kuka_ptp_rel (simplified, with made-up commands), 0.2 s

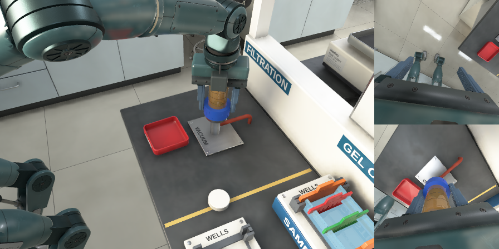R joints -55 143 24 69 -45 66 145, 551 -396 100, 1 0 -100, 65 -76 1, 59. L joints 112 9 -87 85 111 -98 78, 416 -30 238, 0 0 -100, 0 -100 0, 110. Torso joints 360. Camera 177 -715 554, 45 51 -73, 74 -67 -1

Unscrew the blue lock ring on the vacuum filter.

R: PTP_REL {A1 -0.34, A2 -1.08, A3 1.77, A4 0.33, A5 -1.80, A6 0.61, A7 -12.05}
R: GRIP(50.5)
